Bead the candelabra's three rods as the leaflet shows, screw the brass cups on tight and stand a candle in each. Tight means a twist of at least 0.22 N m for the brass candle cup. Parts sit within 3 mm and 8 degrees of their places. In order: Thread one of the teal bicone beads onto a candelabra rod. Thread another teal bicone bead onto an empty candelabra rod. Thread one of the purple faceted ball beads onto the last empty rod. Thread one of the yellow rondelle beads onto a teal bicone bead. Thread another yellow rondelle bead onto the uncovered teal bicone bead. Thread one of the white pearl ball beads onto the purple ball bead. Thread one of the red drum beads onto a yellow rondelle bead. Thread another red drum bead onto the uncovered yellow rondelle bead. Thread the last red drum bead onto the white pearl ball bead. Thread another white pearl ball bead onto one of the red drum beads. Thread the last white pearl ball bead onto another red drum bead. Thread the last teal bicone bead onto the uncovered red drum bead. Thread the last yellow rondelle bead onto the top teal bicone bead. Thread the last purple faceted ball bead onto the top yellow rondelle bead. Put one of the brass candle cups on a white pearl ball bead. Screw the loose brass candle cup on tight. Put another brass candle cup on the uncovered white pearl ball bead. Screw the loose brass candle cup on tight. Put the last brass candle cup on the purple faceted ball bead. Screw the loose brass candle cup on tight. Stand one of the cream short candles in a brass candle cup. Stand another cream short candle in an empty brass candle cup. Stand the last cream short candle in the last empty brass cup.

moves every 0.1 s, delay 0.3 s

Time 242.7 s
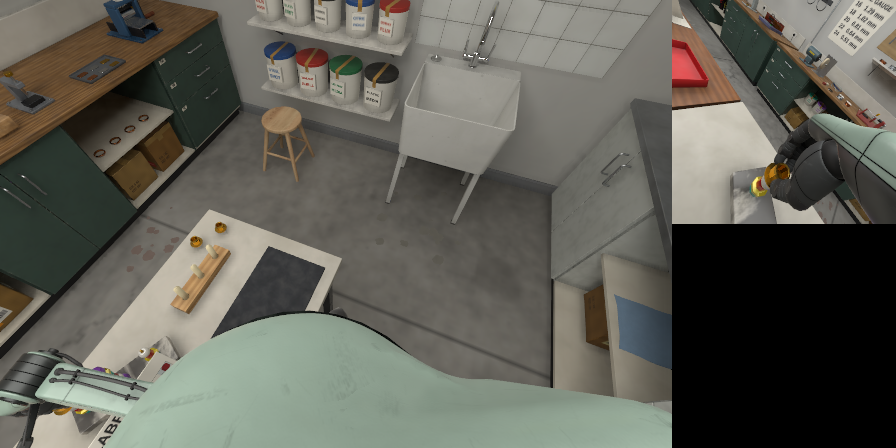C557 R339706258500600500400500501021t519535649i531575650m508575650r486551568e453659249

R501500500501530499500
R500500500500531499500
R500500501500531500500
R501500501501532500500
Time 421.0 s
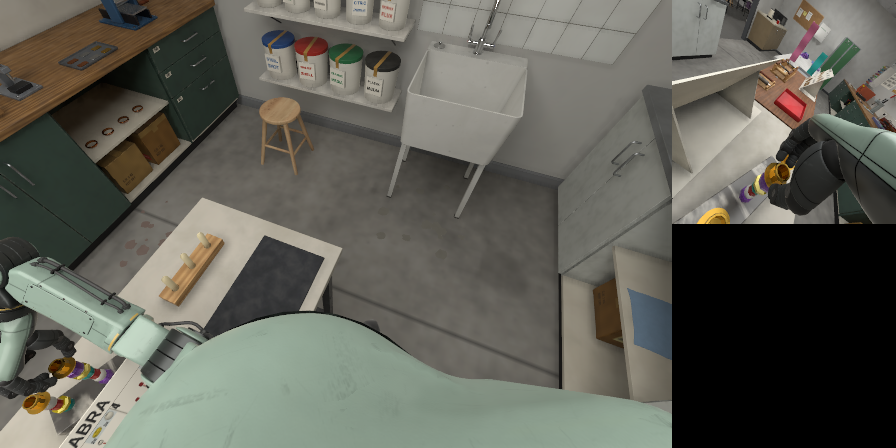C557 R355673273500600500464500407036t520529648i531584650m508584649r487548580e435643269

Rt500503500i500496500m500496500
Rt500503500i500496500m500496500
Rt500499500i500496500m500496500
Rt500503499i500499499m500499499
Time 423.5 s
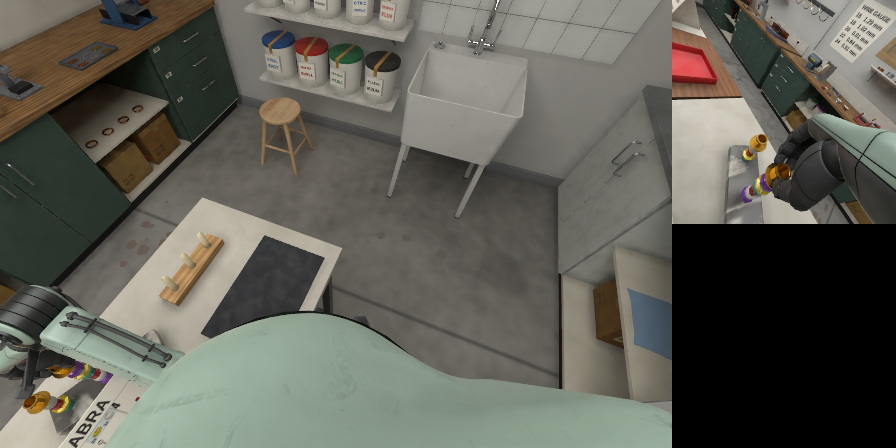C556 R355673273500600499400500501019t516537648i531574649m508577649r487552568e456660254

hold
hold
R500499501500506500500t512526491
R500499501500512500500
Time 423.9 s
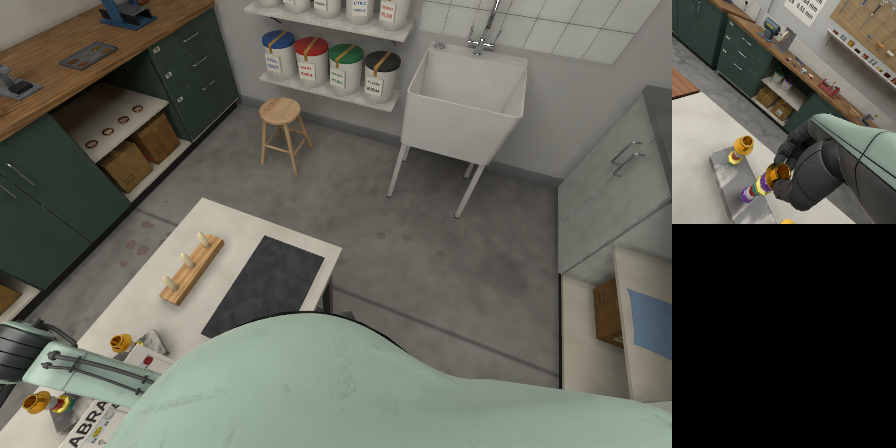C556 R355673273499600500405500530019t514537648i531574649m508577649r487552568e457661251

R500499501500514499500
R500499501500513499500t514526491
R500499501500508500500
hold
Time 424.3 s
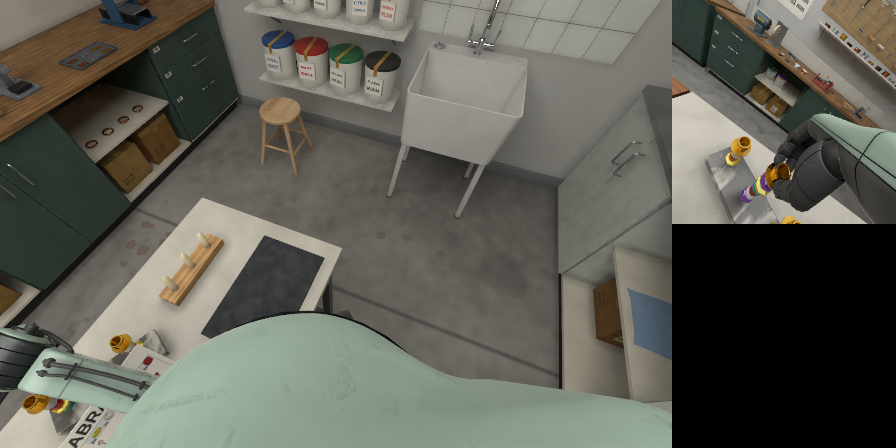C557 R355673273499600500409499541019t515537648i532574649m508576649r487552568e457661249

hold
hold
R500499500500505500500t514527491i497486496m499489496
R500499500500509500500
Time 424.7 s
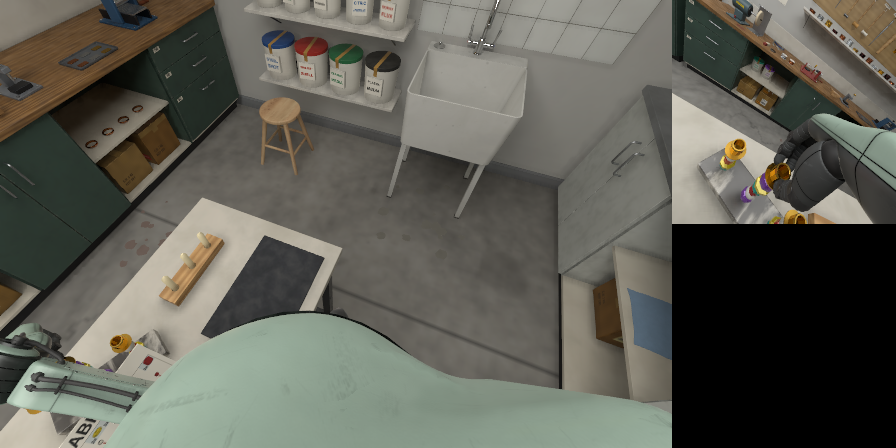C557 R355673273499600500413500549019t515537648i532575649m508576649r487552568e457661248

R499499499500510499500
R499500499500509499500
hold
R500500500500502500500
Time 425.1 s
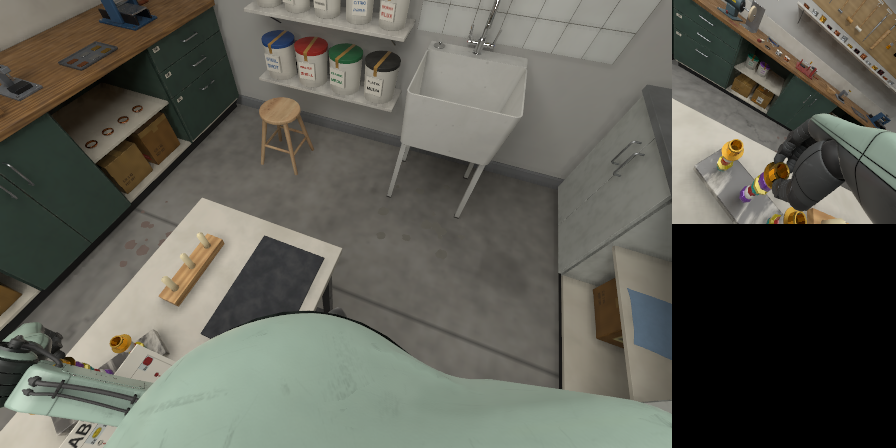C557 R356673273499600500416499555019t517537648i532575650m507574649r487552568e456661248

hold
hold
R500500500500505500500
R500500500500509500500
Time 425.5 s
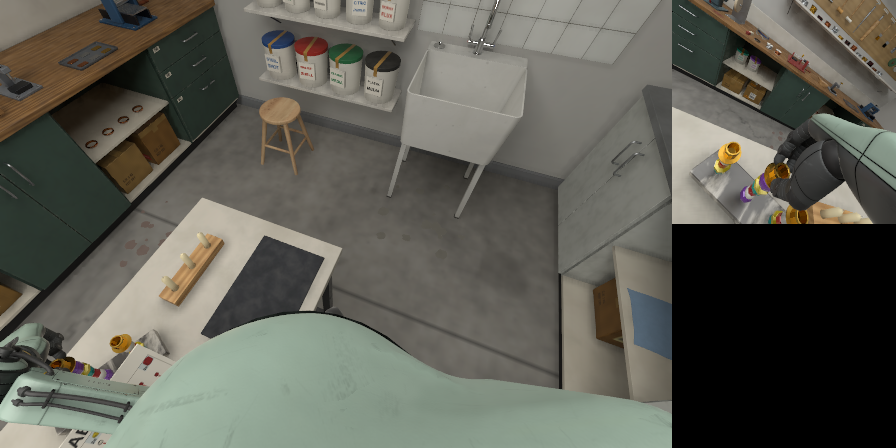C557 R355673273499600500421499561019t520537648i532575650m507575649r487552568e455660247

R500500500500510499500
R500500500500509499500
R500500500500506500500
hold
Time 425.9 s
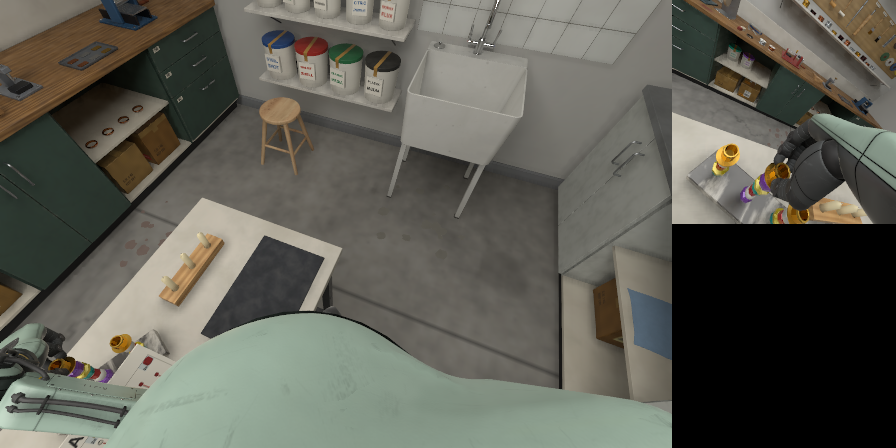C557 R355673273499600500426499567019t519537648i532574650m507575649r487552568e455660246

hold
Rt509520493i497490496m500491496
Rt503507499i499497499m500497499
Rt500499500i500501500m500501500
hold
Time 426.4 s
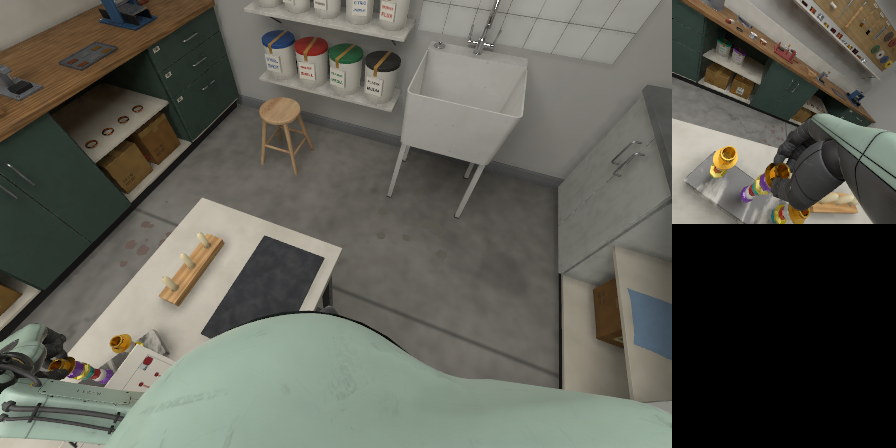C557 R355673272499600500430500571019t519537648i532574650m507575649r487552568e454660245

Rt501500500i500501500
Rt501500500i500501500m500501500
Rt501498500i500503500m500503500
Rt501494500i499508500m500507500r500498503
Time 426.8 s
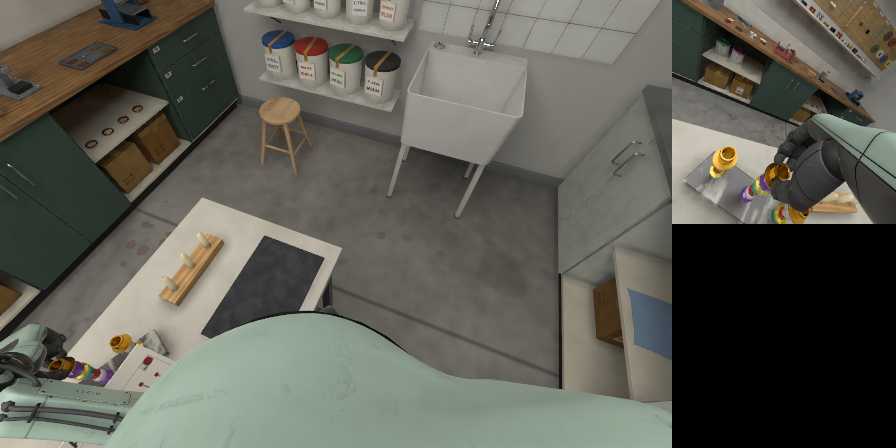C557 R355673273500600500430500572023t518534648i532576650m507577650r487552568e454660245

Rt501494500r500499506
Rt501496500i499504500m501503500r500499506
Rt500499500r500499506
Rr500498505
Rr500498505
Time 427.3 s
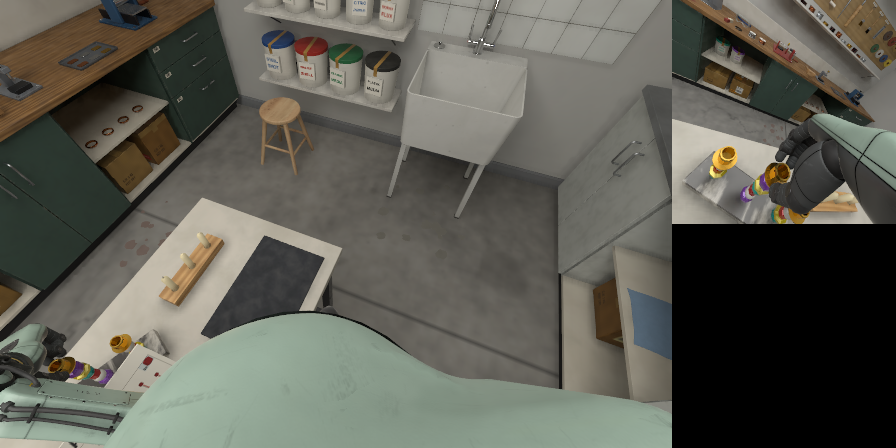C557 R355673273500600500430500572036t519529649i531584650m507584650r487551572e454660245

hold
hold
R500492500
R500485500t500501500i500499500m500499500
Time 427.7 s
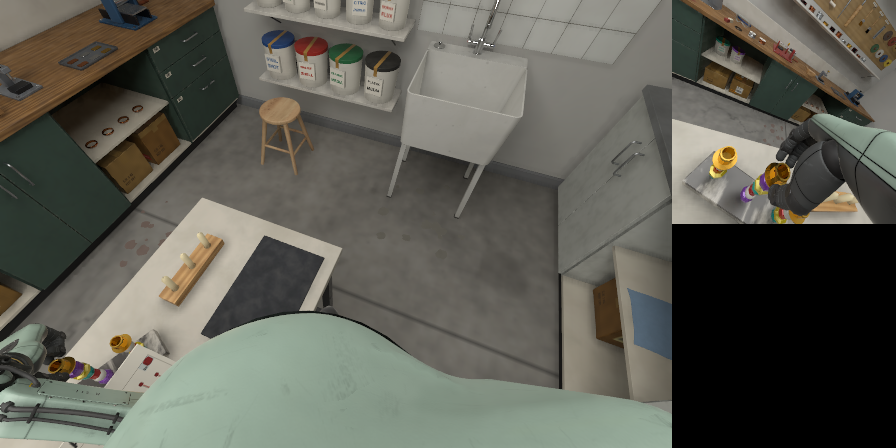C557 R355673273500600500430500572037t519528649i531584650m508584650r487549578e454660245

R500481501t501504500i500498500r500500499
R501481502t500501500i500499500r500501500
R504486508500499499500r500500501
R508493515500498499500r500500501
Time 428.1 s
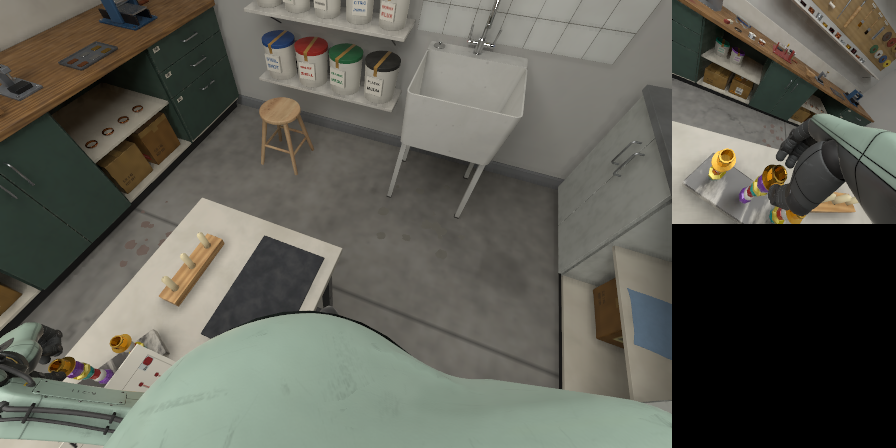C557 R355670272500600500430500572036t519528649i531584650m508584650r487548580e452659246

R512499524500497500500
R516504531500496500500
R520509537500496500500
R522513541500496500500
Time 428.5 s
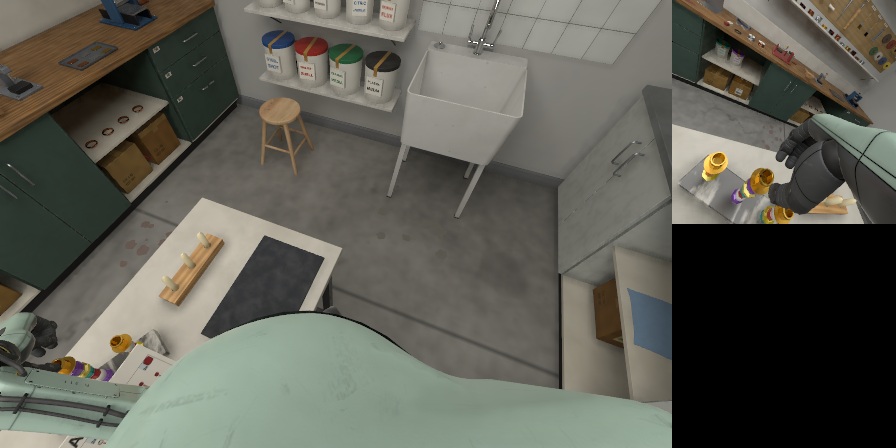C557 R357664276500600500429500571034t519530649i531583650m508583650r487548580e450658248

R523516543500496500500
R523516543500497501500
R523518543500497500500
R522519542500496500500
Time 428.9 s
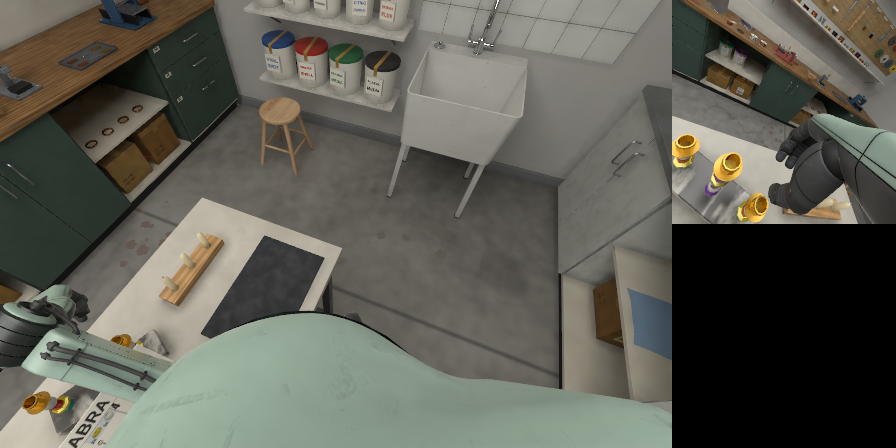C557 R365668292500600500425500566034t519529649i531583650m508583650r487548580e457661254

R522520541500496500500
R522521540501497500500
R519519536501497500500
R516518531501497500500
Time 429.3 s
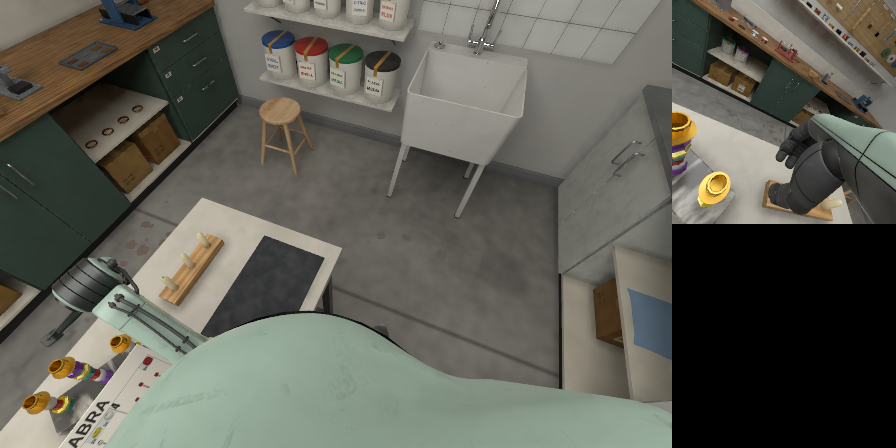C557 R375676311500600499421500561034t519529649i531583650m508583650r487548580e465663259

R513515524500498501500
R510513517500498501500
R506510511501498500500
R503507506
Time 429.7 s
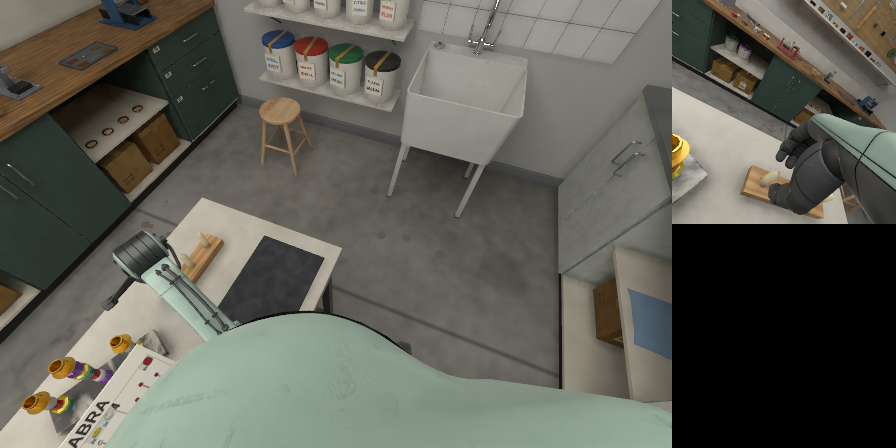C557 R384684327500600500418500557034t519529649i531583650m508583650r487548580e470663263

R501504502
hold
hold
hold
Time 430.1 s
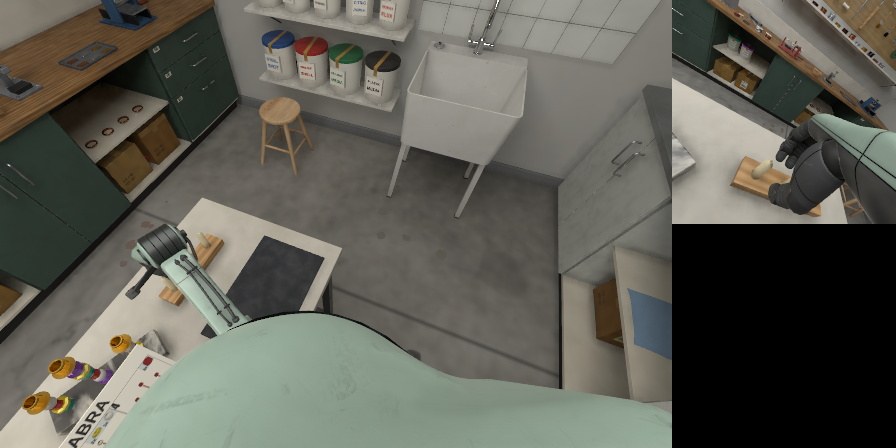C557 R387689333500600500416500555034t519529649i531583650m508583650r487548580e472663265

hold
R494500500
R488502500
R485505500
R485508500
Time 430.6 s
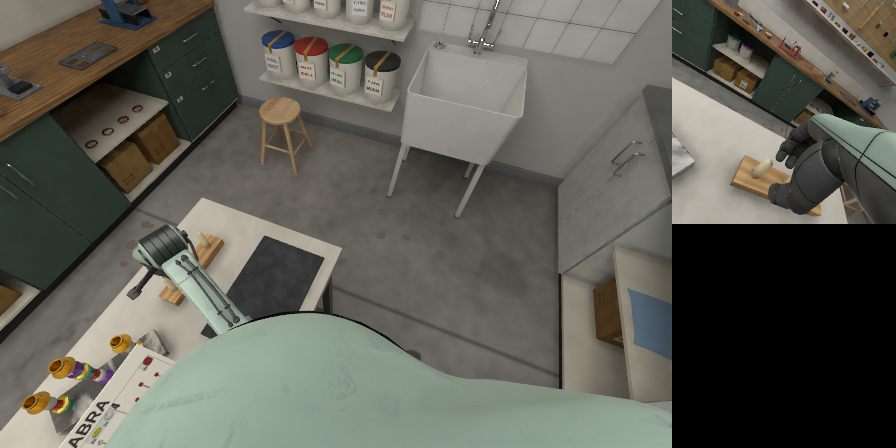C557 R387690333500600500416500555034t519529649i531583650m508583650r487548580e472663264

R490512500
R496516499
R500518499
R501516500
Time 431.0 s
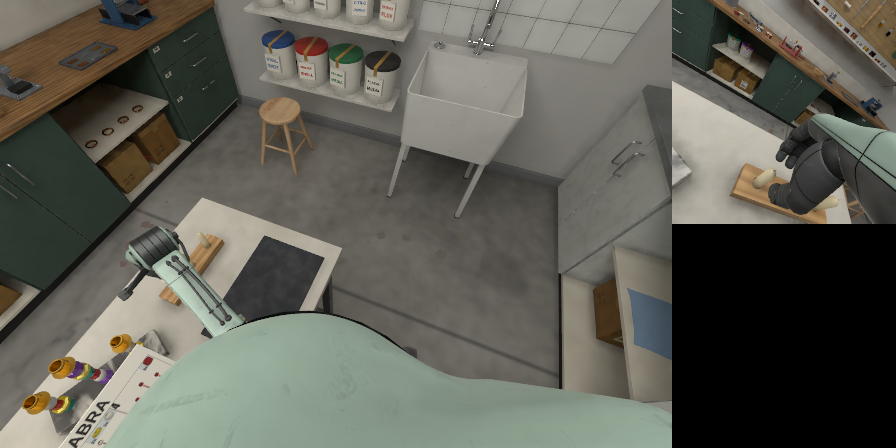C557 R381692333500600500416500555034t519529649i531583650m508583650r487548580e469662266

R501512500
R500507500
R500504500
hold
